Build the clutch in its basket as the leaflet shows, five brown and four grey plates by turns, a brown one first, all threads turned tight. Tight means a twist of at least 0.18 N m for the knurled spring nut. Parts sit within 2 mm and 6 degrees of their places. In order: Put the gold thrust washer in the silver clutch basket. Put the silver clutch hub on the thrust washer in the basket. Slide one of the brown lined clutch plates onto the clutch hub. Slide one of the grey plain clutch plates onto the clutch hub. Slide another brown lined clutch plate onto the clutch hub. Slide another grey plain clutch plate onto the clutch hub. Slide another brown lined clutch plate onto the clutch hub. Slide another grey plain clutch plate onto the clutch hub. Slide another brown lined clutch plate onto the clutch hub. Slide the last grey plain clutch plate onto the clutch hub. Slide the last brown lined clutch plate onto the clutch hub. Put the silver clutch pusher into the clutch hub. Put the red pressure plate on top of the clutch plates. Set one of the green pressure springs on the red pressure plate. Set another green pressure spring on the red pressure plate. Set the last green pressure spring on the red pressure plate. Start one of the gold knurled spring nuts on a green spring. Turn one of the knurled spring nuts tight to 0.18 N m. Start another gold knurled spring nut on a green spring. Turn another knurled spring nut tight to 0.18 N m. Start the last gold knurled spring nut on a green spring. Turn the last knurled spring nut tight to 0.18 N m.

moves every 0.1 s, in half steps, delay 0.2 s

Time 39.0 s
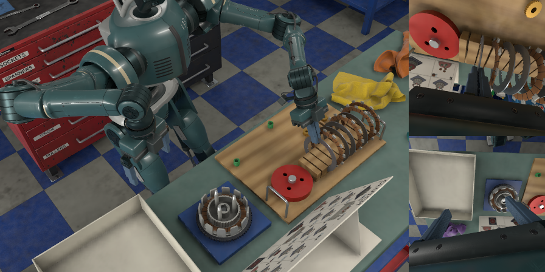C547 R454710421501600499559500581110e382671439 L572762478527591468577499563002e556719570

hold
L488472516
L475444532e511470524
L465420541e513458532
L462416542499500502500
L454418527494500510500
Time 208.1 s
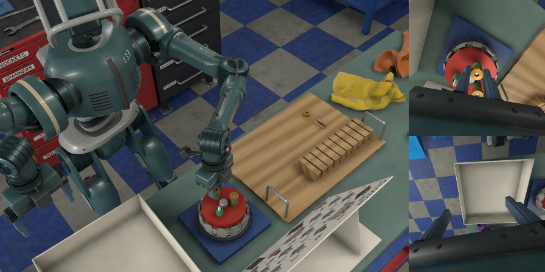C547 R398710388501600499568500573110e329670415 L493760433500600501580500559025e508713506

L500500500500612500500e503490503
L500500500500610500500
L500500500500612500500
L500500500500612500500
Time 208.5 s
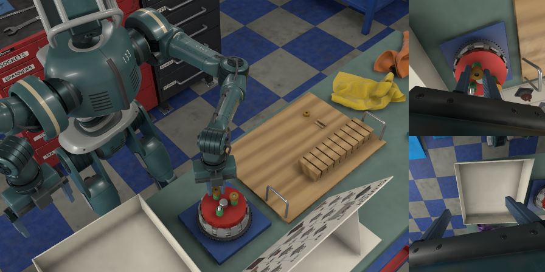C547 R398711388501600499568500573110e329671415 L493760433500600500600500492025e509712506

L500500500500610500500e500496500
L500500500500610500500
L500500500500612500500
L500500500500612500500e499496498
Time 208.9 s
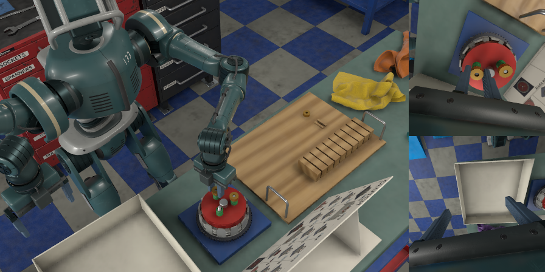C547 R398710388501600499568500573110e329671415 L493760433500600500563500422025e509712506

L500502500501612502500
L500502500501610502500
L500502500500610500500e502492499
L500502500500612500500
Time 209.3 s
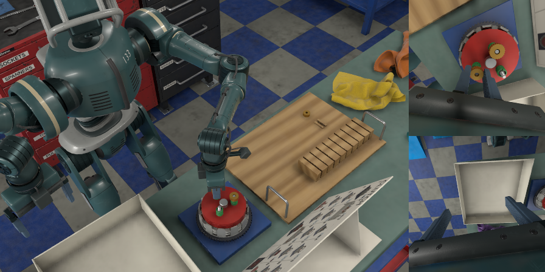C547 R398710388501600499568500573110e329670415 L493760433500600500485500401025e509712506

L500502500500612500500
L500502500500612500500
L500502500500610500500e501494502
L500502500500602500510
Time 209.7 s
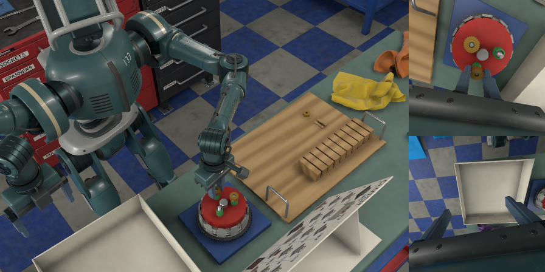C547 R398710388501600499568500573110e330672415 L493761433500600500418500443025e509711506

L500502500500566500500
L500500500500526500500
hold
L500498500500492500500
